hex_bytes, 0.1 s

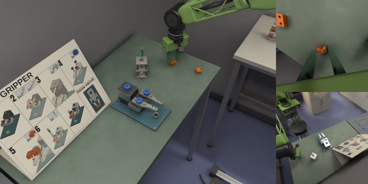R 157 825 972, 0 100 0, -89 0 -45, 37. Base. Camera 844, -1 73 68, 100 1 0

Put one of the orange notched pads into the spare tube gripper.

7FF80083F800800800A56800800800
